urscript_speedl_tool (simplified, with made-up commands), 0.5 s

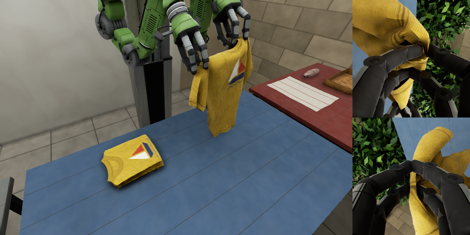R 72 207 461, 40 75 -53, -15 62 77, 0, tips 18 -4 147, 18 5 148, -18 8 148, -18 -8 149. L 203 160 564, 36 71 -61, 36 -71 -61, 0, tips 19 22 145, 18 6 142, -18 -7 148, -18 2 147. Base. Camera 612, 2 67 74, 100 -2 0

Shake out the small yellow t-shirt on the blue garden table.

right: speedl(in_tool([0.015, -0.025, -0.057, 0.09, 0.09, -0.34]), a=5)
right: rq_move(255)
right: set_thumb([0.000, 0.000, 0.000])
right: set_index([0.000, 0.000, 0.000])
right: set_middle([0.000, 0.000, 0.000])
right: set_ring([0.000, 0.000, 0.000])
left: speedl(in_tool([0.000, -0.014, 0.011, 0.00, 0.00, 0.00]), a=5)
left: rq_move(255)
left: set_thumb([0.000, 0.000, 0.000])
left: set_index([0.000, 0.000, 0.000])
left: set_middle([0.000, 0.000, 0.000])
left: set_ring([0.000, 0.000, 0.000])
set_base([0.000, 0.000, 0.000])
